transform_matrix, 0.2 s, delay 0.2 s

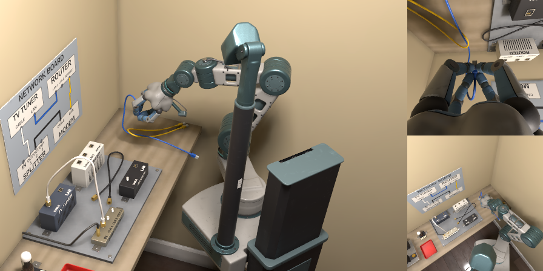R 479 167 198, 50 37 -78, 4 89 45, 11, tips 0 -15 158, 16 0 158, 0 14 156, -15 0 156. Base. Camera -910 912 1312, 64 -47 -61, -55 -83 7
matrix: -0.865 0.038 0.500 0.479 0.252 0.895 0.369 0.167 -0.433 0.445 -0.784 0.198; gripper: 0.011; thumb: 0.000 -0.015 0.158; index: 0.016 0.000 0.158; middle: 0.000 0.014 0.156; ring: -0.015 0.000 0.156
base: 0.000 0.000 0.000

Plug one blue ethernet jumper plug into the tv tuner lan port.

matrix: -0.843 0.023 0.537 0.484 0.279 0.873 0.400 0.174 -0.460 0.487 -0.742 0.205; gripper: 0.000; thumb: 0.000 -0.013 0.157; middle: 0.000 0.002 0.150; ring: -0.002 0.000 0.149
